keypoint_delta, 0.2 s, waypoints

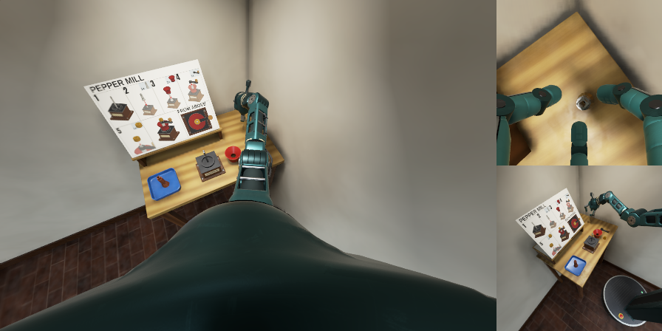R -18 608 679, -1 87 50, 75 34 -57, 43, tips 0 -30 152, 26 15 153, -26 15 153. Base. Camera 735, 0 87 50, 100 0 0

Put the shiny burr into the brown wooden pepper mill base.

R499502500503502498497499503t500500500i500500500m500500500 B500500500
